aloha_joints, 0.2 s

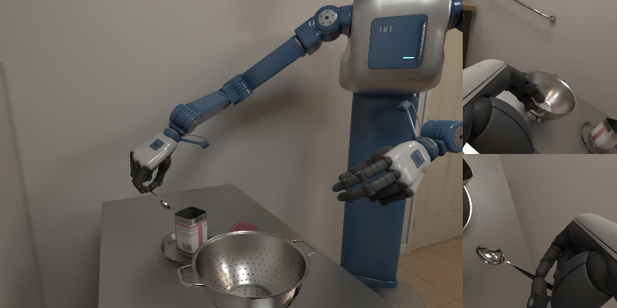R joints 14 54 -19 77 24 -48 19, 712 -748 983, -5 -36 -93, 98 -18 2, 0, tips 24 55 155, 26 75 156, 9 62 96, -14 58 85, -31 58 77. L joints 29 23 -54 95 32 -28 74, 721 -132 1086, 0 -85 -53, -100 1 -1, 98, tips 21 -7 177, 34 -126 178, 9 -126 178, -14 -57 94, -30 -55 85. Torso joints 678. Camera 1475 -117 1324, -90 -38 -22, -39 92 -1
[0.508, 0.408, -0.948, 1.650, 0.560, -0.496, 1.291, 0.72, 0.021, -0.007, 0.177, 0.034, -0.126, 0.178, 0.009, -0.126, 0.178, -0.014, -0.057, 0.094, -0.030, -0.055, 0.085, 0.240, 0.950, -0.336, 1.345, 0.427, -0.845, 0.325, 0.00, 0.024, 0.055, 0.155, 0.026, 0.075, 0.156, 0.009, 0.062, 0.096, -0.014, 0.058, 0.085, -0.031, 0.058, 0.077, 0.678]

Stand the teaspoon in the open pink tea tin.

[0.506, 0.407, -0.947, 1.651, 0.557, -0.498, 1.292, 0.72, 0.021, -0.007, 0.177, 0.034, -0.126, 0.178, 0.009, -0.126, 0.178, -0.014, -0.057, 0.094, -0.030, -0.056, 0.084, 0.264, 0.965, -0.403, 1.478, 0.296, -0.920, 0.271, 0.00, 0.025, 0.058, 0.153, 0.027, 0.074, 0.155, 0.009, 0.062, 0.097, -0.014, 0.059, 0.084, -0.030, 0.057, 0.077, 0.678]
